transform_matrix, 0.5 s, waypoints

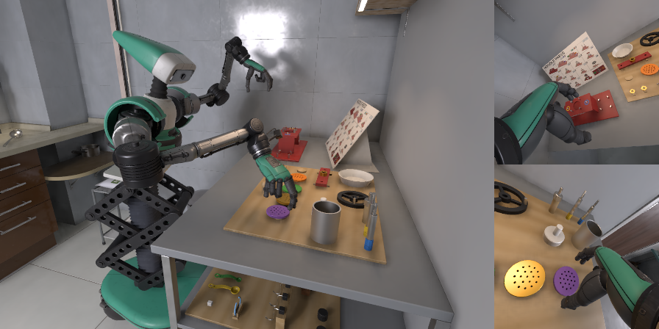R 545 -339 62, 0 0 -100, 71 -70 0, 85, tips 15 -3 125, 23 97 125, 6 97 125, -10 40 66, -22 39 60. L 473 240 331, 5 0 -100, -100 0 -5, 79, tips 15 0 124, 23 -93 125, 6 -94 125, -10 -40 66, -21 -39 60. Base. Camera 488 -1084 447, -5 94 -35, 100 5 0
right matrix: 0.704 0.710 0.005 0.545 0.710 -0.704 0.003 -0.339 0.006 0.001 -1.000 0.062; gripper: 0.085; thumb: 0.015 -0.003 0.125; index: 0.023 0.097 0.125; middle: 0.006 0.097 0.125; ring: -0.010 0.040 0.066; little: -0.022 0.039 0.060
left matrix: -0.001 -0.999 0.054 0.473 -1.000 0.001 0.000 0.240 0.000 -0.054 -0.999 0.331; gripper: 0.079; thumb: 0.015 0.000 0.124; index: 0.023 -0.093 0.125; middle: 0.006 -0.094 0.125; ring: -0.010 -0.040 0.066; little: -0.021 -0.039 0.060
base: 0.000 0.000 0.000

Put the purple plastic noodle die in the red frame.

right matrix: 0.704 0.711 0.002 0.544 0.711 -0.704 0.003 -0.340 0.004 -0.001 -1.000 0.022; gripper: 0.086; thumb: 0.015 -0.004 0.125; index: 0.024 0.097 0.126; middle: 0.007 0.097 0.125; little: -0.022 0.040 0.060
left matrix: -0.001 -0.999 0.054 0.473 -1.000 0.001 0.000 0.240 0.000 -0.054 -0.999 0.330
